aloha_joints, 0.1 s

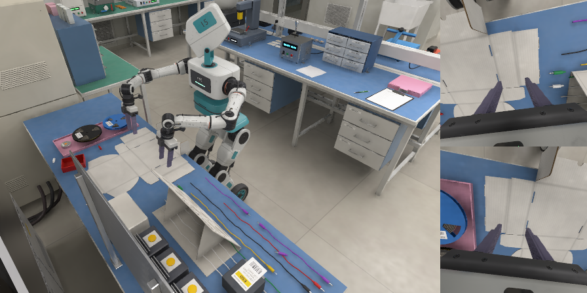R joints 83 25 -73 73 78 -91 47, 592 -125 888, 14 11 -98, 0 99 11, 67. L joints 86 41 -79 74 86 -88 33, 593 255 889, 14 -11 -98, 0 99 -11, 65. Torso joints 293. Base. Camera 1126 1333 1909, -51 -60 -62, -76 65 0
[1.503, 0.710, -1.370, 1.294, 1.497, -1.531, 0.581, 0.50, 1.450, 0.428, -1.278, 1.267, 1.367, -1.593, 0.814, 0.52, 0.293, 0.000, 0.000, 0.000]

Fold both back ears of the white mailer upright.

[1.483, 0.601, -1.383, 1.092, 1.436, -1.457, 0.483, 0.54, 1.456, 0.331, -1.321, 1.047, 1.320, -1.505, 0.698, 0.55, 0.292, 0.000, 0.000, 0.000]
